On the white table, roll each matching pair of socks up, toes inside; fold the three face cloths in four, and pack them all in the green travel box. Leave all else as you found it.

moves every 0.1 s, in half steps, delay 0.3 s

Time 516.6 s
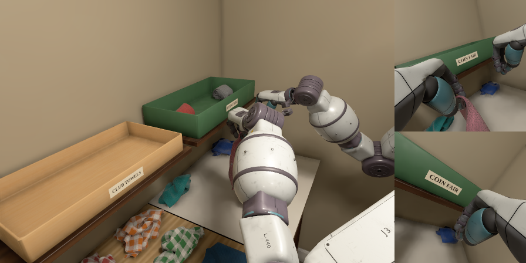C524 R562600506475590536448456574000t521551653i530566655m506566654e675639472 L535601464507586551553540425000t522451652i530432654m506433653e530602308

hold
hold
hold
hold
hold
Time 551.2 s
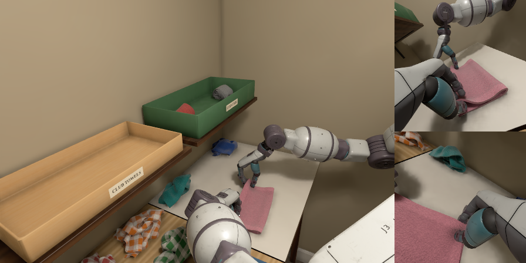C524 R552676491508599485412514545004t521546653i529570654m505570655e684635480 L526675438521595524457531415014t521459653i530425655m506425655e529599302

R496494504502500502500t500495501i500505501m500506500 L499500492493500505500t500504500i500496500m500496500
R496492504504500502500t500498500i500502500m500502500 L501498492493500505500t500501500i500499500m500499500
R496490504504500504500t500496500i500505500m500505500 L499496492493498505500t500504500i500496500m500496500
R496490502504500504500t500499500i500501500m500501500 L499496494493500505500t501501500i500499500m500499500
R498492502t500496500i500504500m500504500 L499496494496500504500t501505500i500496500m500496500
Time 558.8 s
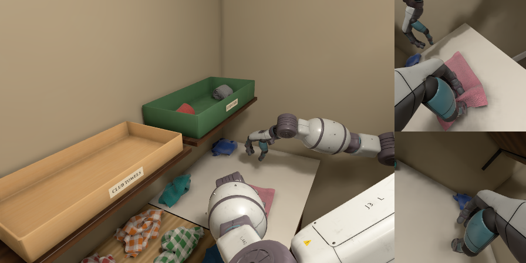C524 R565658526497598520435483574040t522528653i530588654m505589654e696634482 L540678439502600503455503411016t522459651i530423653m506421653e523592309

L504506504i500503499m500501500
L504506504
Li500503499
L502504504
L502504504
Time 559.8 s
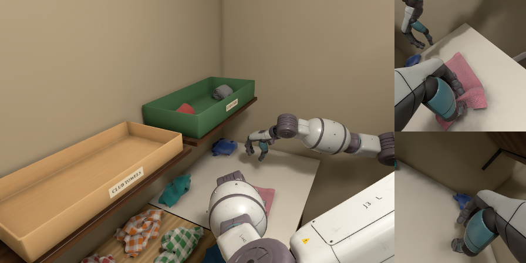C524 R565658526497598520435483574040t522528653i530588654m505589654e696634482 L541678441502600503455503411014t522458651i530425653m506424652e523593310

hold
Lt501494499m500501500
Lt501493499i500505499m500502500
R498500500
L500506500t501492498i500505498
Li500506498m500502500
L500504500t501492498
L500498502502502498500
L498488504
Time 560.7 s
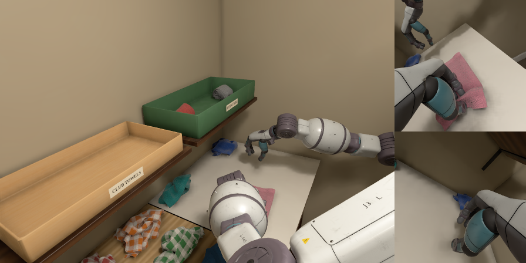C524 R564658526497598520435483574040t522528653i530588654m505589654e696634482 L541678441502600503455503411012t521457652i530425654m506425653e523593310

L497478506
L497466510502500500500t501493498m500502499
L502464514
L508464519i500507498
L513468524498500500500
L515470526
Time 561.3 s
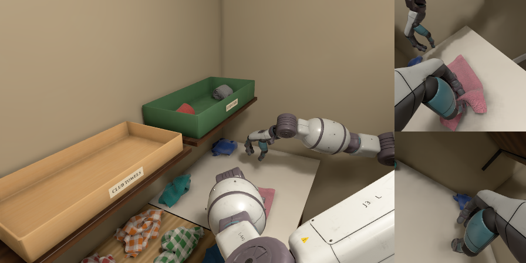C524 R564658526496598520435482574040t522528653i530588654m505589654e695634482 L540673443502600505454505411009t521455652i530426654m506426653e522591310

L515472528498500502500
L515476530496500502500
L516480532496500502500
L518484534496500502500
L520484537494500503500e493494545
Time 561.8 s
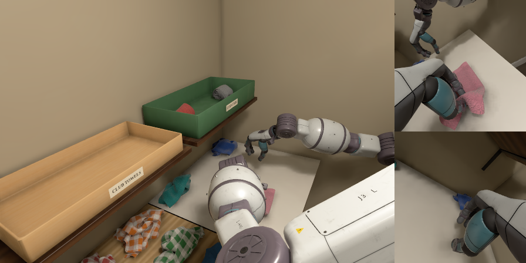C524 R564658526497598520435482574040t522528653i530588654m505589654e695634482 L544665449502600503454504411008t521455651i530426654m506426653e521590316

L518486536494500503500e492492549
L520492539494500503500
L520500537494500503500
L520504537494500503500
L518504538496500504500
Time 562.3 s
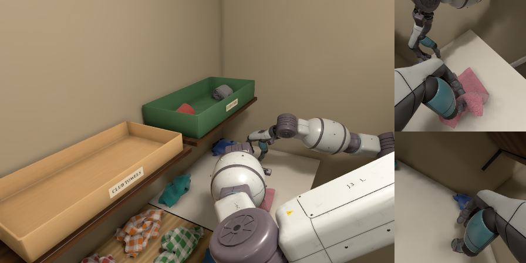C524 R564658526497598520436482574040t522528653i530588654m505589654e695634482 L548661457499600498454498411008t521455651i530427654m506426653e519589327

L518510538496500504500
L520512537496500504500
L518516534494500503500
L518518532496500504500
L517522530496500504500
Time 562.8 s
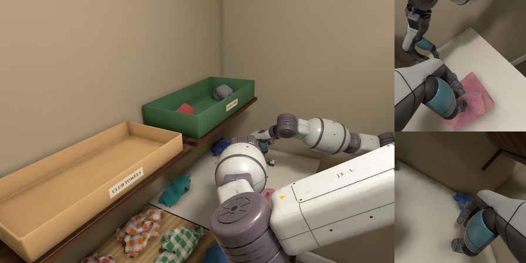C524 R564658526497598520435483574040t522528653i530588654m505589654e695634482 L553662466497600493454493412008t521455651i530427654m506426653e521591339

L515524528496500504500
L510522521496500502500
L508518517
L503512508
hold
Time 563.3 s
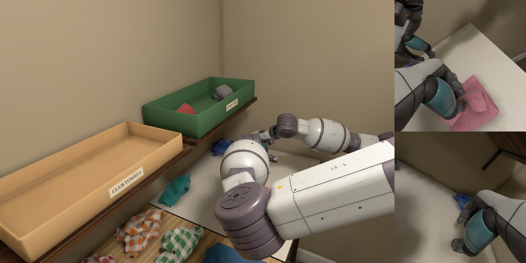C524 R564658526497598520435483574040t522528653i530588654m505589654e695634482 L557667474494599489454487412008t521455651i530427654m506426653e523594350

hold
hold
hold
L504504504498500502500
L505508507
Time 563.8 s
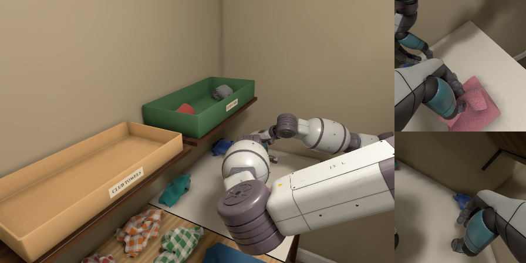C524 R564658526497598520435482574040t522528653i530588654m505589654e696634482 L557669475494599488454487412008t521455651i530427654m506426653e524594351

L505510511498500502500
L503512508498498502500
L505512511
L507510509498500502500
L503506506
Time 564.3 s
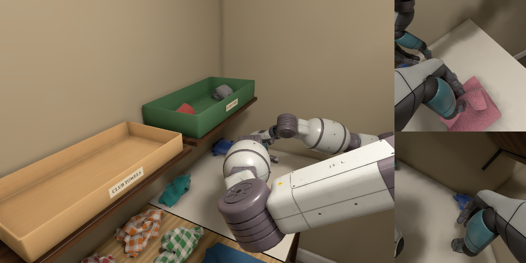C524 R564658526497598520435483574040t522528653i530588654m505589654e696634482 L558671477493599487455485412008t521455651i530427654m506426653e525595354

Lm500502500
hold
hold
L498500498t501495499i499505499m500501500e496494500
L498500496t501500500i500501500m500499500
L497498494t500508501i500494500m500494500
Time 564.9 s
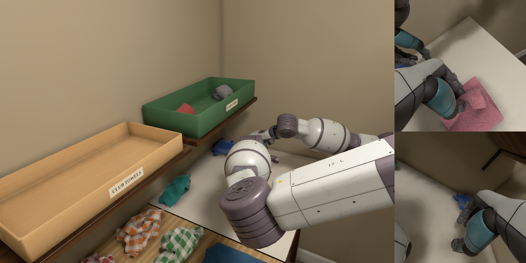C524 R564658526497598520435483574040t522528653i530588654m505589654e696634482 L559672478492599486455484412007t521455651i530427654m506427654e526596356

L497500492t500506502i500497501m500496501
L497498494498500500500t500510502i500493501m500494501
L497498494t500505501i500497500m500498500
L496498496t500506500i500495500m500495500
L497500494t500499500i500501500m500501500
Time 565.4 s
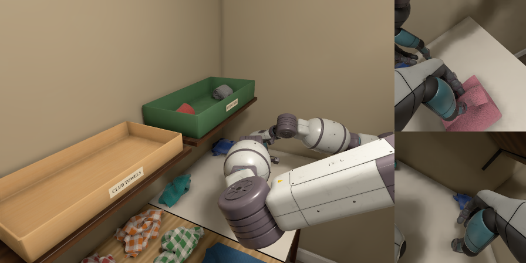C524 R564658526497598520435483574040t522528653i530588654m505589654e696634482 L558672477492599485455483412019t521462653i530422655m506422655e525595355

L499498494t500502500i500498500m500497500
L497498494m500499500
L497498494t500505500i500495500m500495500
L495500493498500502500t500501500i500499500m500499500
L497500494t500503500i500497500m500497500
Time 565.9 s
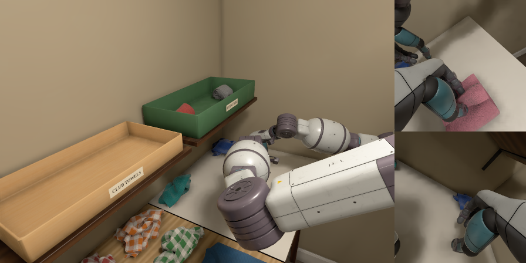C524 R564658526497598520435483574040t522528653i530588654m505589654e696634482 L557672475492599485455483412028t521466653i530418655m506418655e524594353

L497498494t500501500i500499500m500499500
L497498494t500504500i500496500m500496500
L495498493t500501500i500499500m500499500
L495500493t500504500i500497500m500497500
L497500494498500500500t500506500i500495500m500494500
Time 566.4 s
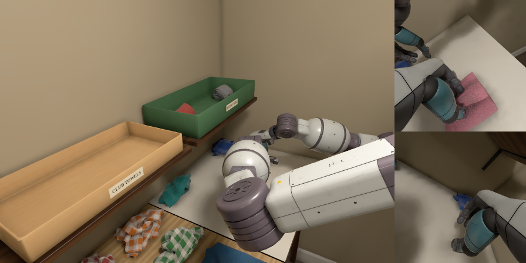C524 R564658526497598520435483574040t522528653i530588654m505589654e696634482 L556671474492598484455482413035t521469653i530414655m506414655e524594352

L498500496t500509500i500491500m500491500
Lt500511500i500489500m500489500
Lt500509500
Li500495500
hold
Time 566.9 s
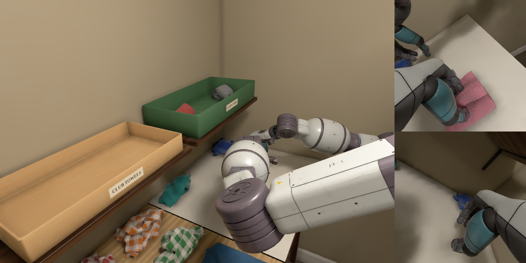C524 R564658526497598520435483574040t522528653i530588654m505589654e696634482 L556671472492598483455481413054t521479653i530405655m506404655e523593351

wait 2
R500500502
R497498508498498500500e496502498
R492494519498494500500e487508488
R484492532496490502500e477516477
R482492546496488502500e468522466
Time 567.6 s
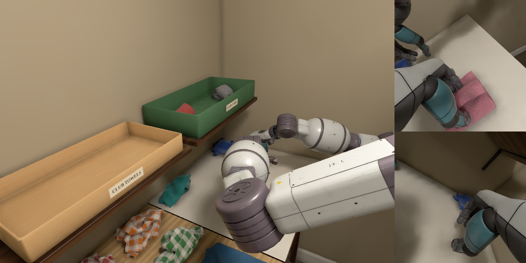C524 R564658526497598520435483574040t522528653i530588654m505589654e695634482 L556671472492598483455481413064t521484653i530400655m506400655e523593351

R481494556494484503500e461526459 L500500500
R487496561495482505500e457526453
R493502562497484510500e458526449
R501508559499486510500e462524447
R506514553499488510500e463522451
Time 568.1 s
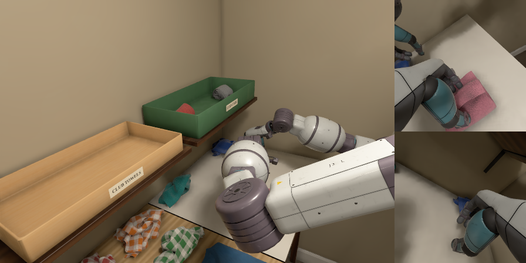C524 R560656536493599515428485568040t522528653i530588654m505589654e687639474 L556671472492598483455481413064t521484653i530400655m506400655e523593351

R507516543501490508500e470518460
R507514529501494506500e479512469
R504508517502498504500e488506480
hold
hold
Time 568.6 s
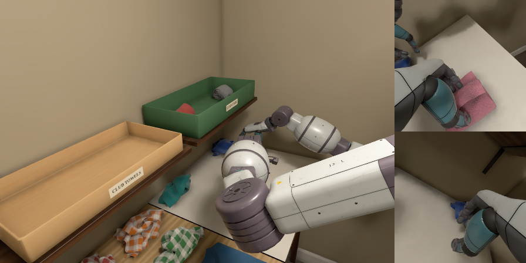C524 R561659549485598512422480559040t522528653i530588654m505589654e678643464 L556671472492598483455481413064t521484653i530400655m506400655e523593351

hold
hold
hold
hold
R500498500
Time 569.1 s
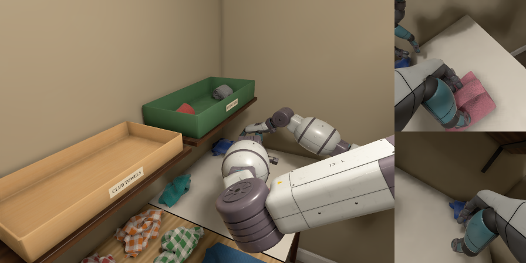C524 R561659551483598513422479559040t522528653i530588654m505589654e678644463 L556671472492598483455481413064t521484653i530400655m506400655e523593351

R500492500
R500492502
hold
hold
hold
Lt501499500i500501500m500501500
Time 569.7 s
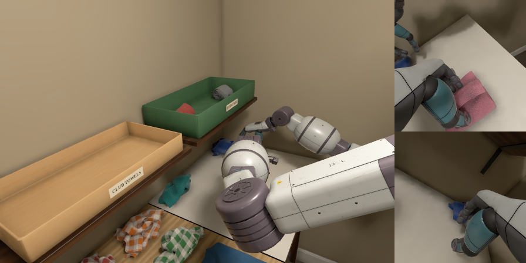C524 R561658551483598513422479559040t522528653i530588654m505589654e678643463 L556671472492598483455481413064t521484653i530400655m506400655e523593351

L500496500504500498500t501501500i500499500m500499500
L500492500509500495500
L502490498515500492500m500498500
L502488498519500490500t500501500
L502490498521500490500t500502500i500499500
L502490500521500490500m500499500
L506494501522500488500i500498500m500498500
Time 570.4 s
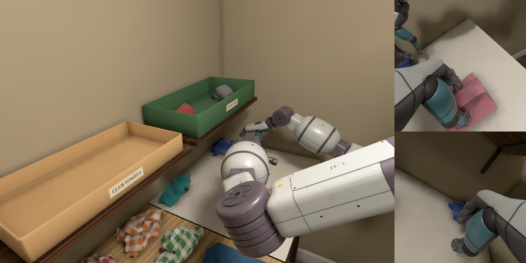C524 R561658551483598513422479559040t522528653i530588654m505589654e678643463 L556670473495599490454489412065t522485653i530399655m505399655e523595346

R500500500 L504496500522500488500t500501500
L504498500522500488500t500501500i500498500
L504500500521500490500t500502500m500499500
L506502501522500488500i500498500m500498500e510518467
L506504501522500488500
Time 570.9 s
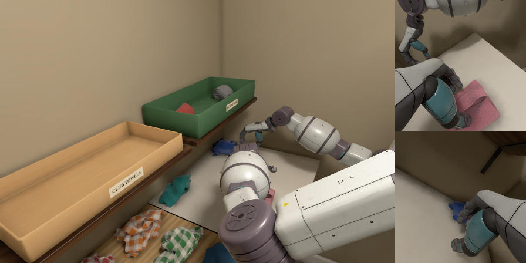C524 R561658551483598513422479559040t522528653i530588654m505589654e678643463 L557668474504600509454510412069t521486653i530397655m505397655e525599336

L508506499522500488500t500502500
L510506501519500490500i500499500m500499500
L508506501517500492500
L506506501513500493500
L502504500
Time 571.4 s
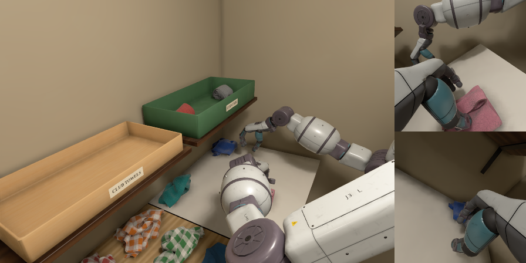C524 R561658551483598513422479559040t522528653i530588654m505589654e677644463 L559668475514595526456530415073t521489653i530396655m505395655e529604328

L500502500502500498500
hold
hold
hold
hold
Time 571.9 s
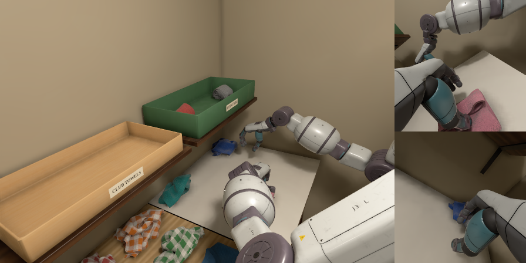C524 R561658551483598513422479559040t522528653i530588654m505589654e677644463 L560669475517593533457537418074t521489653i530395655m505395655e531607326

L502502504
L505504509
L508506515
L510504517
L510500519
L508498517
